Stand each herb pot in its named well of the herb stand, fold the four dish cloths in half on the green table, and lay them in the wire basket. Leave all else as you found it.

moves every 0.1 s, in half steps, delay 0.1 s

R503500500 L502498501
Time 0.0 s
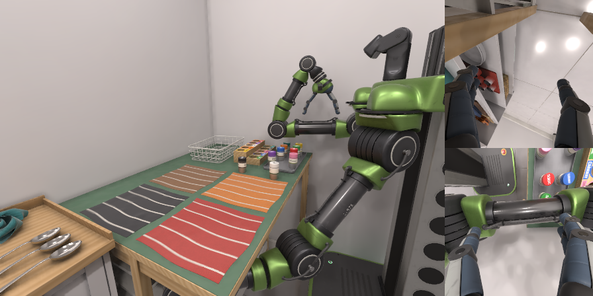C514 R620521505500600500411500546126t500425646i512574647m488574647e576545528 L456673334455588485581533452126t500575645i512426647m488426647e550609372

E510500
E534502
E568503
E601505
E626506
L502496499 E635506
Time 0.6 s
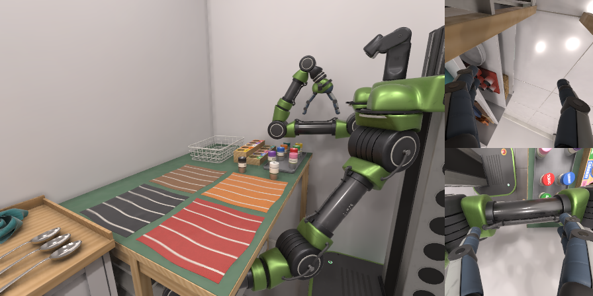C514 R620521505501600500411501546126t500425646i512574647m488574647e576545528 L456673334455588485581533452126t500575645i512426647m488426647e550609372

E628506
E604504
E568503
hold
hold
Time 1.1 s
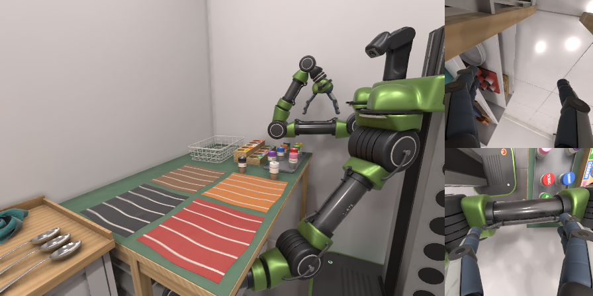C514 R620521505501600500411501546126t500425646i512574647m488574647e576545528 L456673334455588485581533452126t500575645i512426647m488426647e550609372

hold
hold
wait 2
L508498504t500497500i500503500m500503500
L512498508t500489500i500511500m500511500
L518500512t500488500i500512500m500512500
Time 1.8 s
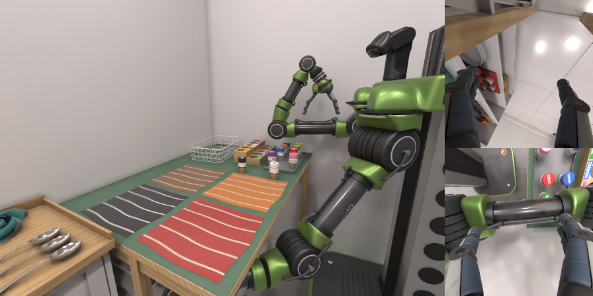C514 R620521505501600500411501546126t500425646i512574647m488574647e576545528 L456673334455588485581533452126t500575646i512427647m488427647e550609372

L520500514t500489500i500511500m500511500
L522500514t500489500i500511500m500511500
L522500516t500489500i500511500m500511500
L524500518t500489500i500511500m500511500
L526502522500502500500t500489500i500511500m500511500
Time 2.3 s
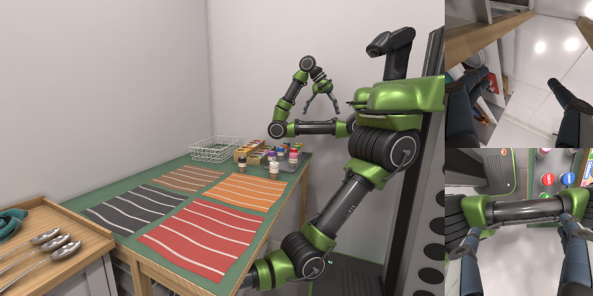C514 R620521505501600500411501546126t500425646i512574647m488574647e576545528 L460673337455588485581533452091t500555646i512447647m488447647e556614374

L530500528500506500500t500489500i500511500m500511500
L536502536500510500500t500489500i500511500m500511500
L540502544500510500500t500489500i500511500m500511500
L539502548500510500500t500495499i500504499m500504499
L539502550500512500500t500498500i500502500m500502500
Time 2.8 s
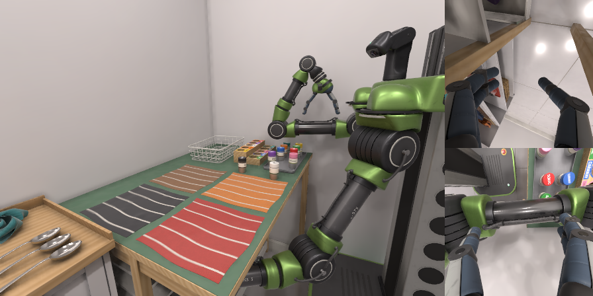C514 R620521505501600500411501546126t500425646i512574647m488574647e576545528 L466674343454588487579533448063t500540646i512461647m488461647e562618377

L539504550500512500500t500495499i500504499m500504499
L539504552502518500500t500486498i500511499m500511499
L539504558502526500500t500497500i500502500m500502500
L545504566504534498500t500502501
L549506577504538496500t500506501
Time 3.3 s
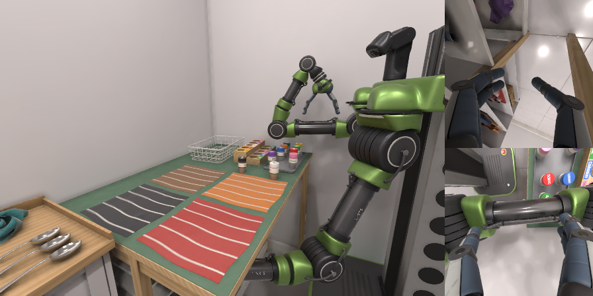C514 R620521505501600500411501546126t500425646i512574647m488574647e576545528 L474675355453588492573533440043t500529644i512469646m488469646e573624381

L555508585504540496500
L557508587504542496500
L561508583506544496500
L563508577506544496500
L567508569504542494500
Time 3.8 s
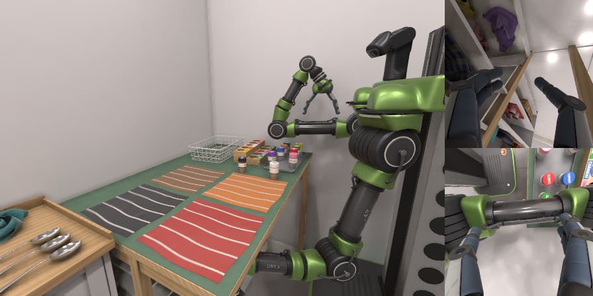C514 R620521505501600500411501546126t500425646i512574647m488574647e576545528 L485677372456589508553534422053t500535646i512466646m488466646e586628385

L567508563502542490500
L571506555502542488500
L573506549502542486500
L578506545502540486500
L578506543500540486500
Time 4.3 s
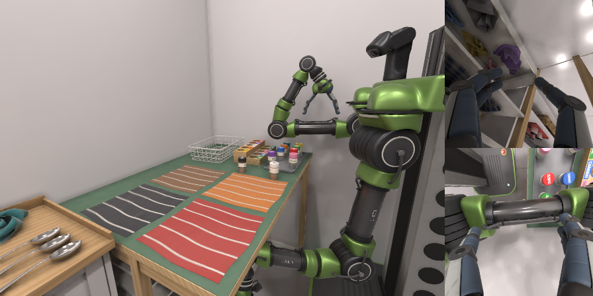C514 R620521505501600500411501546126t500425646i512574647m488574647e576545528 L500679385467592522529533410053t500535646i512466646m488466646e599630386

L580506541500540488500
L580506541502542488500
L582506537502542486500
L582506535502542486500
L580504529500540486500
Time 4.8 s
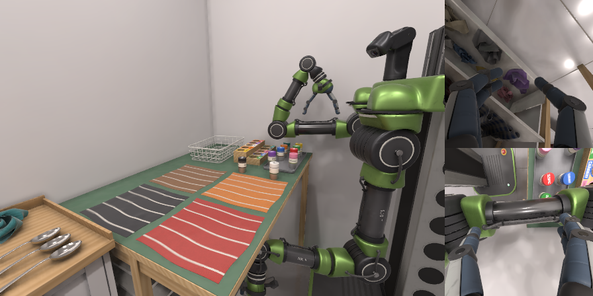C514 R620521505501600500411501546126t500425646i512574647m488574647e576545528 L518680395486594531502531405053t500535646i512466646m488466646e613631386

L580504523500540486500
L578502519500540484500
L576502515502540484500
L576500511502540484500
L576502507500540484500
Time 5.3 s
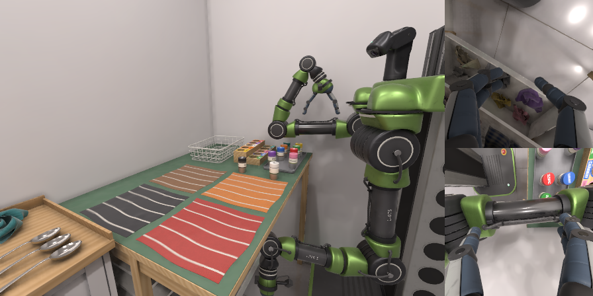C514 R620521505501600500411501546126t500425646i512574647m488574647e576545528 L535681400505594533478533408053t500535646i512466646m488466646e622630384

L576500503500540484500
L576500503500540484500
L578500501500540484500
L578500501500540484500
L578500497500540484500
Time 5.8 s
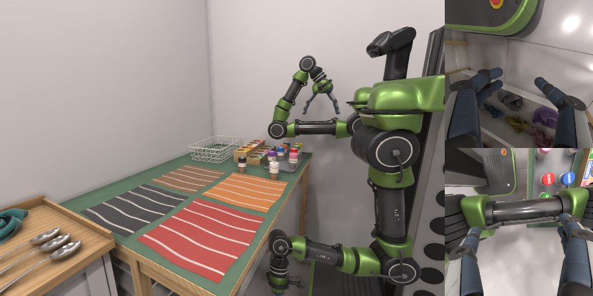C514 R620521505501600500411501546126t500425646i512574647m488574647e576545528 L550681401523593529458536417053t500535646i512466646m488466646e629629382

L574498493500540484500
L572496489500540484500
L570496485500540482500
L568494483500540482500
L568494481500540482500
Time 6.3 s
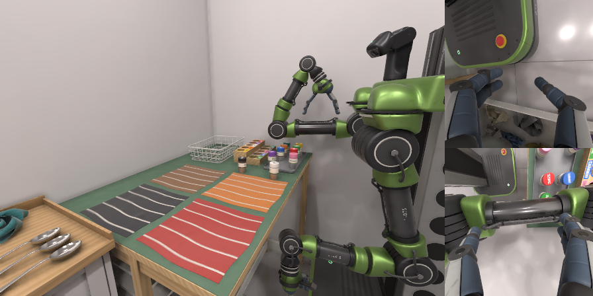C514 R620521505501600500411501546126t500425646i512574647m488574647e576545528 L566681399541589519440542432053t500535646i512466646m488466646e637626379

L568494479500540482500
L568494477500540482500
L568494475500538482500
L564492475500538484500
L558494477500534484500
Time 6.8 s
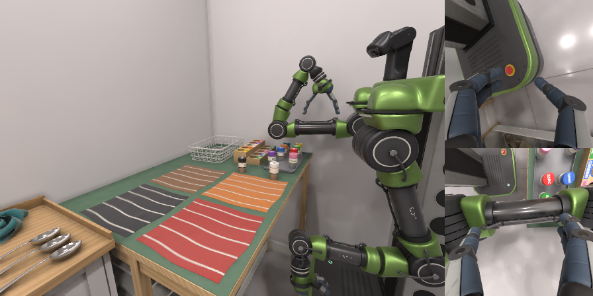C514 R620521505501600500411501546126t500425646i512574647m488574647e576545528 L581680394556583505429551451053t500535646i512466646m488466646e645623375

L550494481500530486500
L538496486500522490500
L526498490500514494500
L514498494
hold
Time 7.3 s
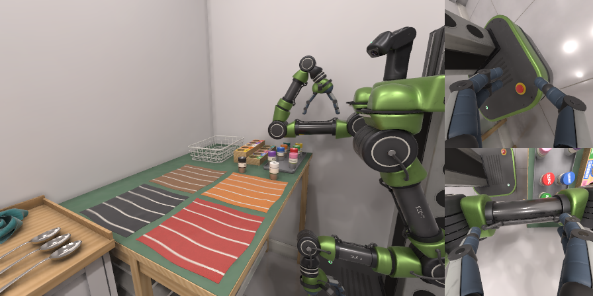C514 R620521505501600500411501546126t500425646i512574647m488574647e576545528 L591678390563577492425557467053t500535646i512466646m488466646e651620371

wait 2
R502498500
R502496500 L500496500
R502490500e500492502 L500490500e498492502
R502482500e500484500 L500482500e498482502
R502472498e500474500 L500474500e500472502
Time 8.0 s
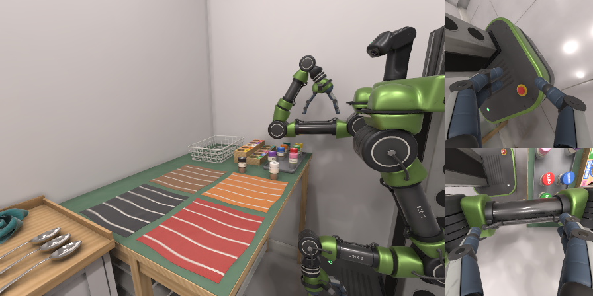C514 R620521505500600500411500546126t500425646i512574647m488574647e576545528 L592678390563577492425558467053t500535646i512466646m488466646e651620371

R502466498e500468500 L500468500e500464502
R502458498e500460500 L500458500e500458502
R502450500e500452500 L502450500e500452500
R502442500e500444502 L502442500e500448500
R502436500e500436502 L502436498e500446500
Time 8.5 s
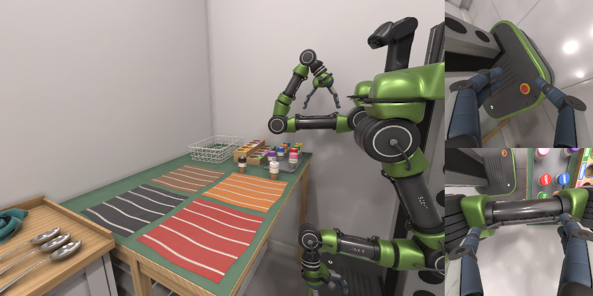C514 R620513505501600500411501546126t500425646i512574647m488574647e576537528 L591670390563577492425558467053t500535646i512466646m488466646e651612371

R502436498e500438500 L500438498e500446502
R502440498e500442500 L500440498e500446502
R502442498e500444500 L500442500e500446500
R502444500e500446500 L500444500e500446500
R502444500e500446500 L502446500e500446500
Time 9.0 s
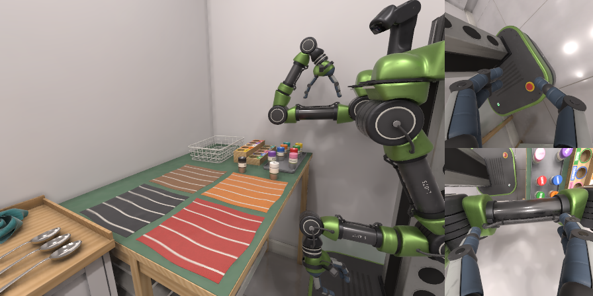C514 R620501505501600500411501546126t500425646i512574647m488574647e576524528 L592658390563577492425558467053t500535646i512466646m488466646e651601371

R502446500e500446500 L502446500e500448500
R502448498e500448500 L502448500e500448500
R502450498e500452500 L500448500e498448502
R502448498e500448500 L500448500e498446502
R502444498e500446500 L500444500e498446502
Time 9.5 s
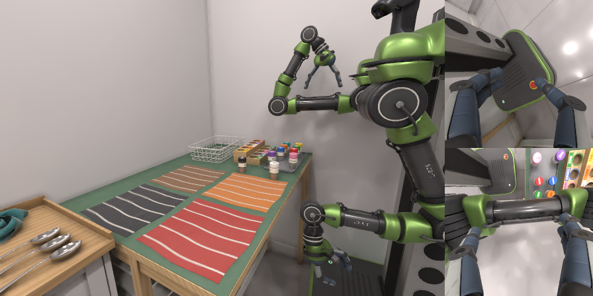C514 R620488505500600500411500546126t500425646i512574647m488574647e576511528 L592645390563577492425558467053t500535646i512466646m488466646e651587371

R502444500e500446500 L502444500e500446500
R502446500e500448500 L502446500e500448500
R502448500e500450500 L502448498e500448502
R502448498e500450500 L500450498e500448502
R502446498e500446500 L500446498e500448502
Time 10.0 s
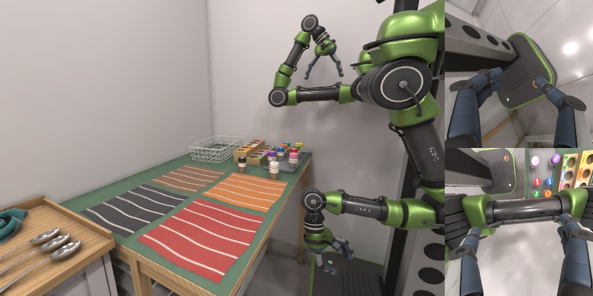C514 R620477505501600500411501546126t500425646i512574647m488574647e576500528 L592634390563577492425558467053t500535646i512466646m488466646e651576371

R502450498e500450500 L502450500e498448500
R502446498e500448500 L502446500e498448500
R502446500e500448500 L502446500e500448500
R502446500e500448500 L500446500e500448502
R502448500e500450500 L500448500e498448502
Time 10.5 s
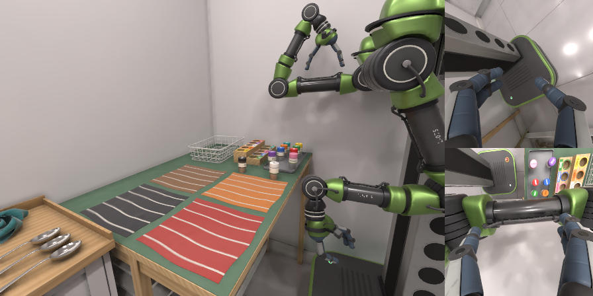C514 R620467505500600500411501546126t500425646i512574647m488574647e576491528 L592624390563577492425558467053t500535646i512466646m488466646e651567371

R502446498e500448500 L500446500e498448502
R502446498e500448500 L502446500e500448500
R504448498e500448500 L502448500e500448500
R504448498e500448500 L502448498e500448500
R504448498e500450500 L502450498e500448502
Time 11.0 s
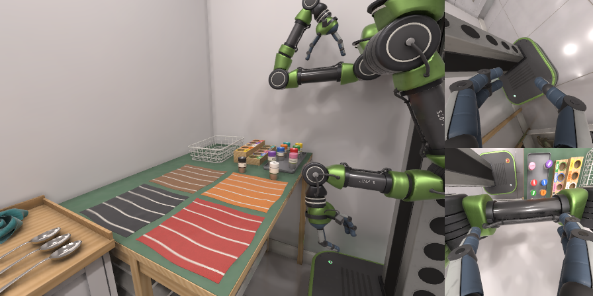C514 R620456505501600500411501546126t500425646i512574647m488574647e576480528 L592613390563577492425558467053t500535646i512466646m488466646e651556371

R502448500e500450500 L502448498e500448502
R502448500e500450500 L502448500e498448500
R502448500e500450500 L500446500e498448500
R502448498e500450500 L500448500e498448500
R502446498e500448500 L500448500e498448502
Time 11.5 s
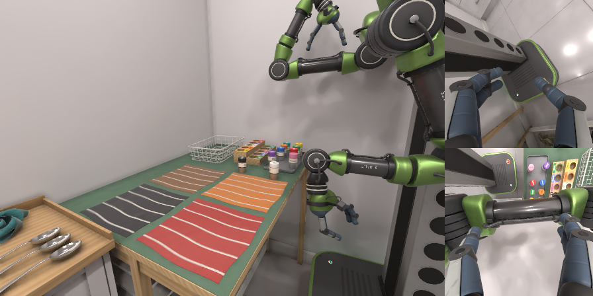C514 R620445505501600500411501546126t500425646i512574647m488574647e576469528 L592602390563577492425558467053t500535646i512466646m488466646e651545371

R502446498e500448500 L502448500e500448502
R502446498e500448500 L502448500e500448500
R502448498e500450500 L502448498e500448500
R502448498e500448500 L502446498e500448502
R502448500e500448500 L502446498e500448502
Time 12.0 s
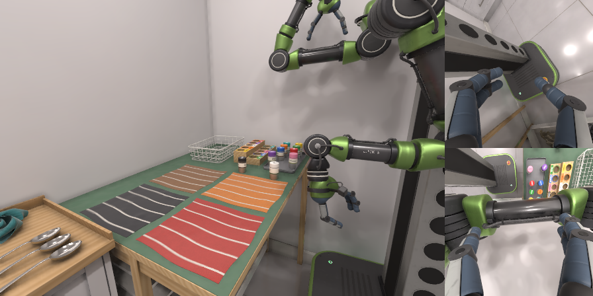C514 R620434505500600500411501546126t500425646i512574647m488574647e576458528 L592591390563577492425558467053t500535646i512466646m488466646e651534371

R502450500e500450500 L502450500e498448500
R504454500e502456500 L502456500e498448500
R504462498e502464500 L502464500e498452502
R504470498e502472500 L500470500e498464502
R502480498 L500480500e498476502
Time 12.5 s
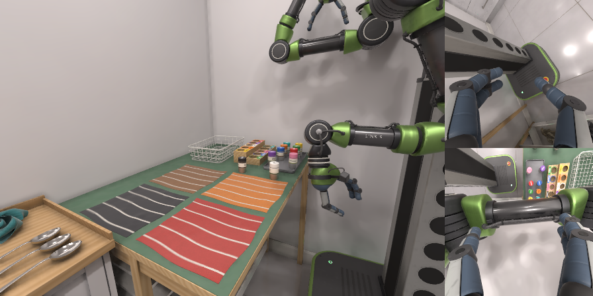C514 R620424505500600500411500546126t500425646i512574647m488574647e576448528 L592581390563577492425558467053t500535646i512466646m488466646e651523371

L500488500
L502494498
hold
hold
hold
L502498500 E495502
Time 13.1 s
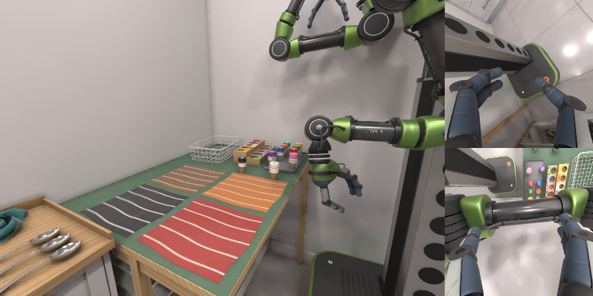C514 R620422505501600500411500546126t500425646i512574647m488574647e576446528 L592579390563577492425558467053t500535646i512466646m488466646e651520371

E474512
E441527
E410541
E392549
E397547
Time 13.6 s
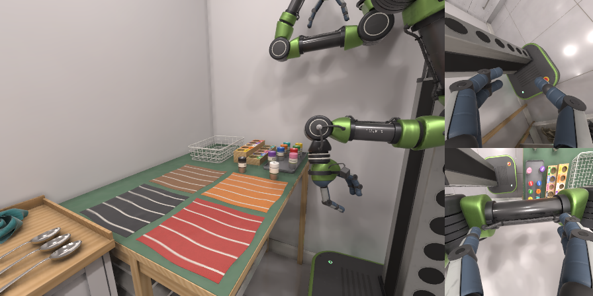C514 R620422505501600500411501546126t500425646i512574647m488574647e576446528 L592578390563577492425558467053t500535646i512466646m488466646e651520371

E422536
hold
hold
hold
hold
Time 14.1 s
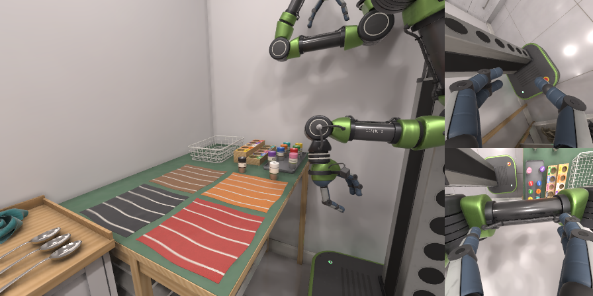C514 R620422505500600500411500546126t500425646i512574647m488574647e576445528 L592578390563577492425558467053t500535646i512466646m488466646e651520371

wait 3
R502498499499500498500t500508500i500492500m500492500
R499498498495498496500t500512500i500488500m500488500
R498498497490498488500t500511500i500489500m500489500
R496496498486496481500t500510499i500490499m500490499
R495494496480496472500t500511500i500489500m500489500
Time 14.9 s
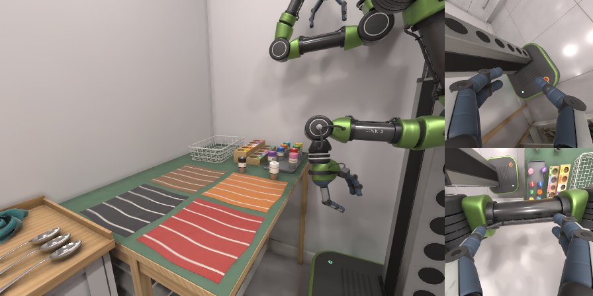C514 R620421505503600498411504545110t500436646i512563647m488563647e576447528 L592578390563577492425558467053t500535646i512466646m488466646e651520371

R492494495477494467500t500511500i500489500m500489500
R493492493474494462500t500512500i500488500m500488500
R493490493472494463500t500511500i500489500m500489500
R495486492471494462500t500511500i500489500m500489500
R495484492469494463500t500501500i500499500m500499500
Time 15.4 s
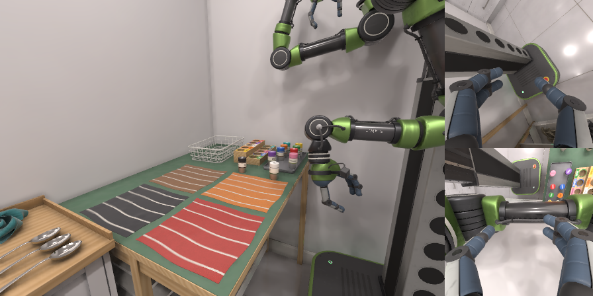C514 R619420504527595482413532539078t500452646i512547647m488547647e577458526 L592578390563577492425558467053t500535646i512466646m488466646e651520371

R495482492469494463500t500507499i500495499m500495499
R493480493470496464500t500503500i500497500m500497500
R491476494470496464500t500505500i500495500m500495500
R490474492470496464500t500506500i500495500m500495500
R489474493469496463500t500515498i500489499m500489499
